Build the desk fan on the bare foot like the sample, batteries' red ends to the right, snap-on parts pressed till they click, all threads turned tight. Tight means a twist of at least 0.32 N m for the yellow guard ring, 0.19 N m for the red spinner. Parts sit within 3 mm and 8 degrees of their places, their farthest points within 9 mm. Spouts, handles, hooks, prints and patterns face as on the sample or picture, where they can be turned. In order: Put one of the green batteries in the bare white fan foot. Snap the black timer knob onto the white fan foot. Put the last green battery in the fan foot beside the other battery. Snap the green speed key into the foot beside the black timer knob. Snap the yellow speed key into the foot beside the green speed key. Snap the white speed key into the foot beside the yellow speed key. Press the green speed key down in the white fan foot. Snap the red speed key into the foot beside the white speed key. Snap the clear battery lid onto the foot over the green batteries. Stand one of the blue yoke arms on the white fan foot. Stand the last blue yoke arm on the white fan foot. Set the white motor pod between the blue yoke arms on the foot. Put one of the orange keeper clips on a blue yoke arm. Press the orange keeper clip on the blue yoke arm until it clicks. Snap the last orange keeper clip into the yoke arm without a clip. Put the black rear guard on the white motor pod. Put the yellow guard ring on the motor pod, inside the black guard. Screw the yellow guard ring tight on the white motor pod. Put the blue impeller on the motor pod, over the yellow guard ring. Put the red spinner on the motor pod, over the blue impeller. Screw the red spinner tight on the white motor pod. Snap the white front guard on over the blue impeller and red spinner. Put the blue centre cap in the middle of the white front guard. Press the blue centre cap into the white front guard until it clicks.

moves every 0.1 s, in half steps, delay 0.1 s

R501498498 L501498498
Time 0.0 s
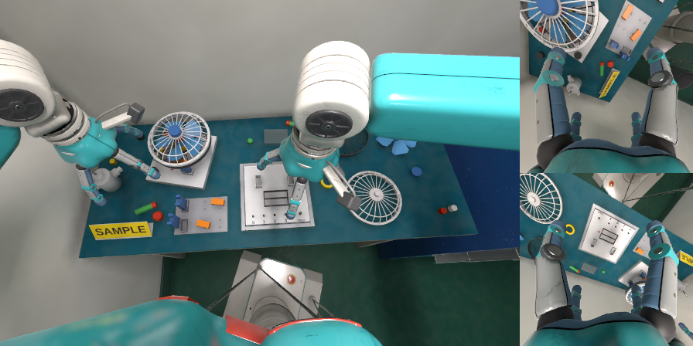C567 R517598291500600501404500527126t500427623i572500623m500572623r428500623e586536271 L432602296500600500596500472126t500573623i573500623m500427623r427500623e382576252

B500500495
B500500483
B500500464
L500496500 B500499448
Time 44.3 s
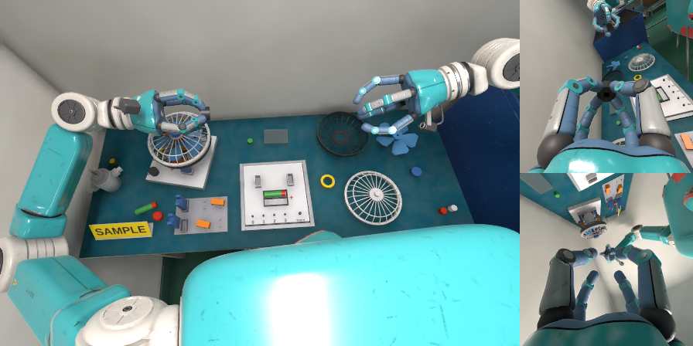C567 R547595323410541488468416456039t500474623i526500623m500526623r474500623e659587298 L472598323598514513516475404018t500516620i515500620m500484620r484500620e392614253

R444490505510496537500 L614474488510502480500
R439492505511498535500 L606482500506500488500
R436492503510498534500 L588492504
R431494499510498530500 L563496505501500498500
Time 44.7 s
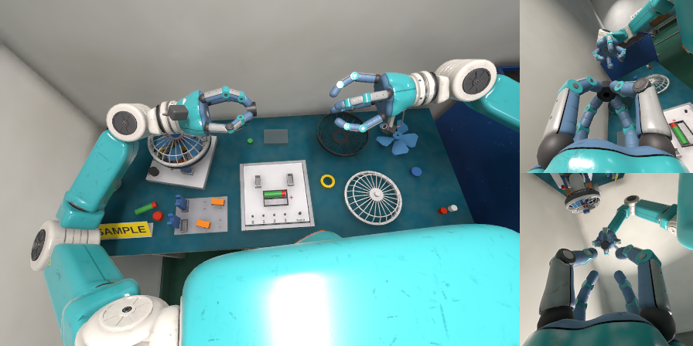C567 R536593324403519488489414450039t500474623i526500623m500526623r474500623e652601303 L492593321599500512512479403018t500516620i515500620m500484620r484500620e401622261

R430494496508500524500 L537498503e511494523
R436496494504500518500 L515498501
R443496493504500511500e455516522
R461498493502500505500e470500519
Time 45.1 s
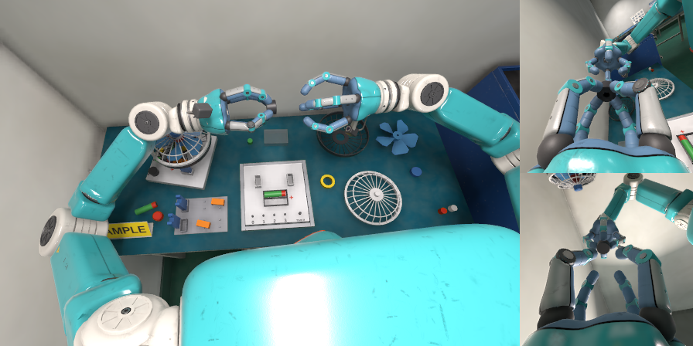C567 R520592324401500487507417445039t500474623i526500623m500526623r474500623e639613308 L502592322599499512512479403018t500516620i515500620m500484620r484500620e404622267

R478496495 L501498498
R490498497
hold
hold
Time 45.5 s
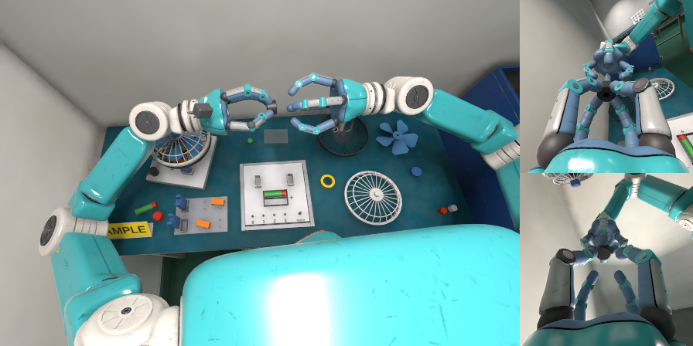C567 R515592324401499487508417445039t500474623i526500623m500526623r474500623e634613311 L502592322599499512512479403018t500516620i515500620m500484620r484500620e404622267

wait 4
R494496499
R484496501
R470498501501500498500
R464498500
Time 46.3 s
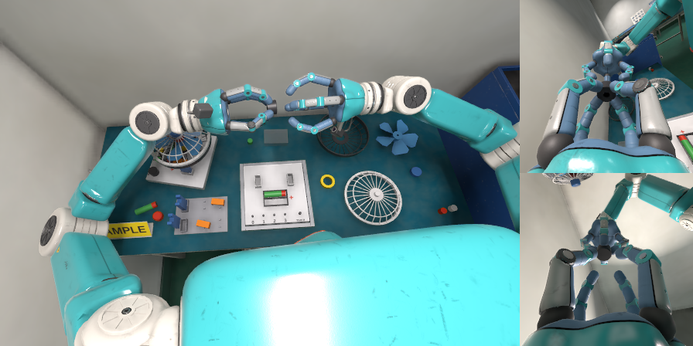C567 R514592324401499487508417445039t500474623i526500623m500526623r474500623e633613312 L502593322599499512512479403018t500516620i515500620m500484620r484500620e404622267

R468498497501498498500
R478498495t500505500i496500500m500496500r505500500
Rt500512500i488500500m500488500r512500500
Rt500508500i492500500m500492500r508500500
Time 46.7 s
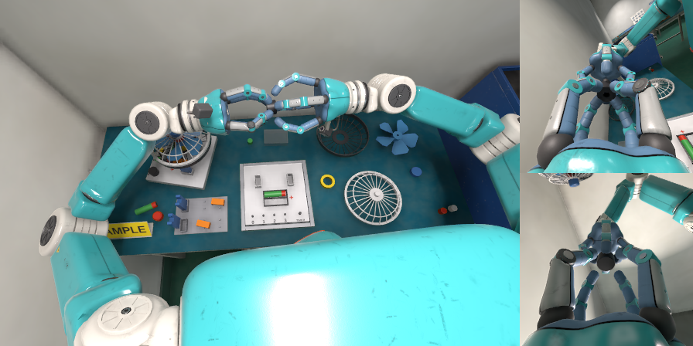C567 R507592324401500486508417444037t500475623i525500623m500525623r475500623e627611315 L502593322599499512512479403018t500516620i515500620m500484620r484500620e404622267

Rt500510496i486500494m500486494r514500494
Rt500518489i474500484m500475484r526500484
Rt500524484i468500476m500468477r532500476
Rt500525482i466500473m500467474r534500473
Rt500527480i464500470m500464470r536500469
Rt500528479i463500468m500463468r538500467
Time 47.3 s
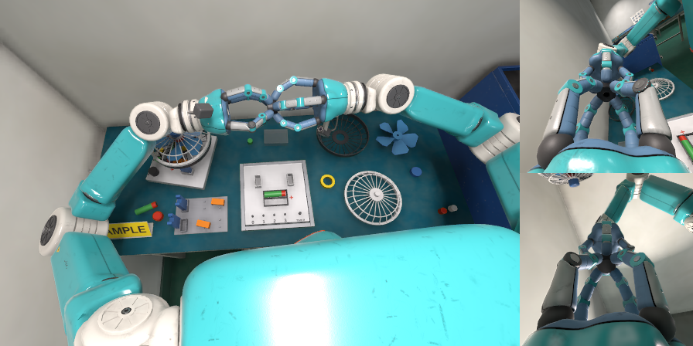C567 R506592324401500486507417444020t500484622i517500622m500517622r484500622e627611315 L502592322599499512512479403018t500516620i515500620m500484620r484500620e404622267

Rt500528479i462500467
Rm500462468
Lt500482488i473500481m500527481r528500480
L499496502t500493497i489500495m500511495r511500495
Lt500501500i501500500m500499500r499500500
L499496502t500502500i502500500m500498500r498500500
L499496502t500502500i502500500m500497500r498500500
Lt500502500i502500500r498500500
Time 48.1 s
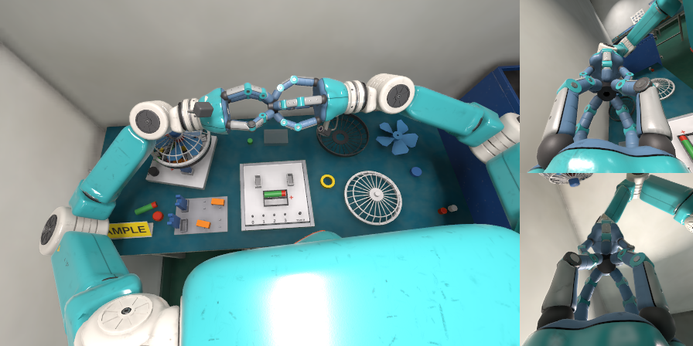C567 R507592324401500486507417444019t500484622i517500622m500517622r484500622e627611315 L502592322599499512512479403023t500519621i518500621m500482621r481500621e404621268

Lt500501499m500498500
L501496498r499500499
L499496497
L493498496
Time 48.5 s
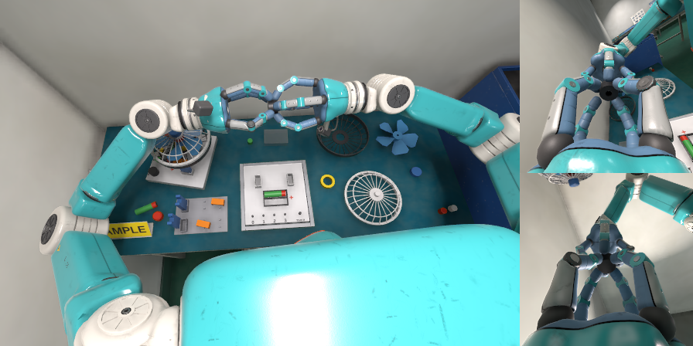C567 R507592324401500486507417444019t500484622i517500622m500517622r484500622e627611315 L502592323599499512512479403028t500521621i519500621m500480621r479500621e404621268

L482498495r501500500
L463498493t500499500
L446498491t500501501i504500500m500497501r498500501
L440500490t500504502i505500501m500495502r496500502
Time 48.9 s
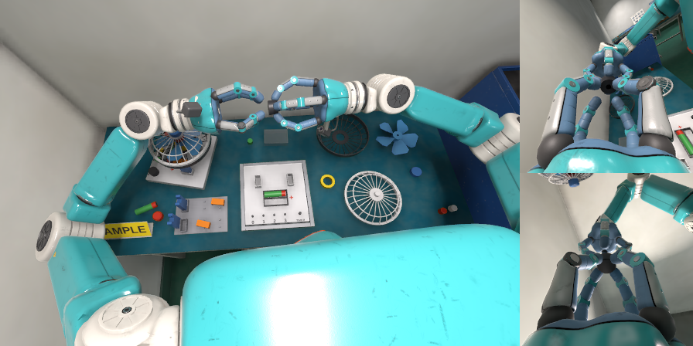C567 R507592324401500486507417444019t500484622i517500622m500517622r484500622e627611315 L496592322599499512512479403027t500521620i520500621m500480621r479500621e402622265

L442498491t500505502i505500502m500495502r495500502
L457498492i504500502m500496502
L474496494t500502501
L490496497r498500501
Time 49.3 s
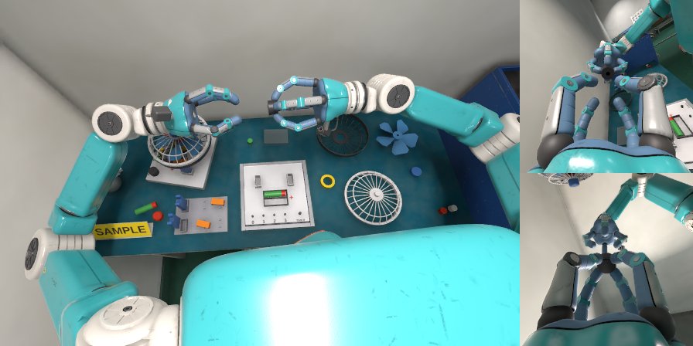C567 R507592324401500486507417444019t500484622i517500622m500517622r484500622e627611315 L486592321599499512512479403037t500525622i525500623m500475623r475500623e399622258

Li501500500m500499500
L501498498t500501500
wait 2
L500498500
Re502492496 L500500500e501494494
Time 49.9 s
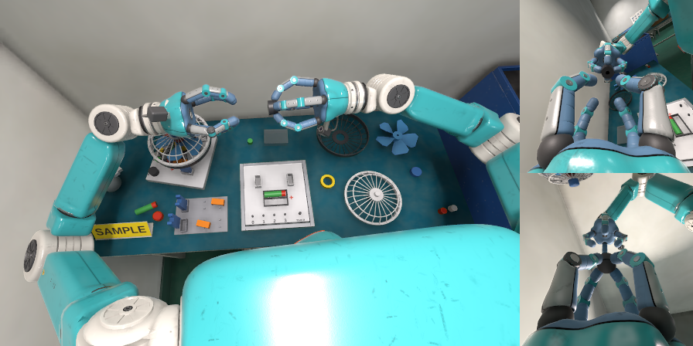C567 R507592324401500486507417444019t500484622i517500622m500517622r484500622e627611315 L485592320599499512512479403040t500527623i526500623m500474623r473500623e398622257

R499500497e501490494 Le503490490
Re499494488 Le505488487
Re498500486 Le506488488
Re497496483 Le507484486
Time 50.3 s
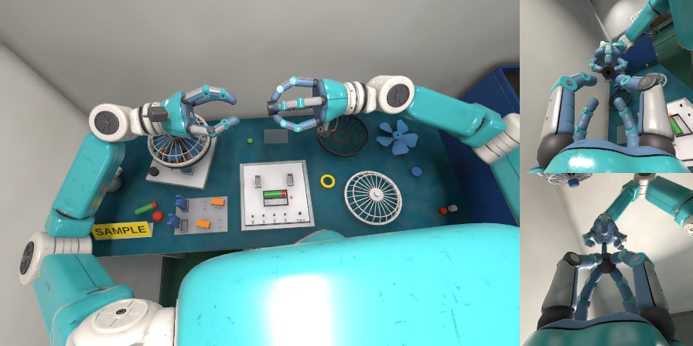C567 R507592324401500486508417444019t500484622i517500622m500517622r484500622e627609314 L485593321599499512512479403040t500527623i526500623m500474623r473500623e399621256

Re498496481 Le508482484
Re497494480 Le510480485
R501498498e495494479 Le511480483
Re496492478 Le510478485
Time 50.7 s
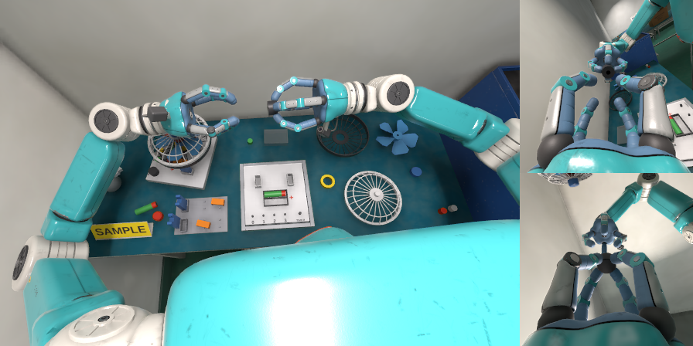C567 R507592324401500486508417444019t500484622i517500622m500517622r484500622e627608310 L485592321599499512512479403040t500527623i526500623m500474623r473500623e401616253

Re495490479 Le510478485
Re497490480 Le509480487
R499496497e496490482 Le508482488
Re497492485 Le507482490
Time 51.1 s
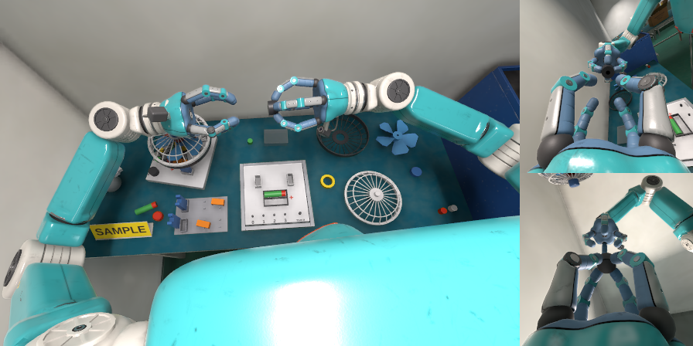C567 R507592324401500486507417444019t500484622i517500622m500517622r484500622e626606306 L485592321599499512512479403040t500527623i526500623m500474623r473500623e403612250

R500496500e497492487 Le506486492
Re498494490 L499496497
hold
hold
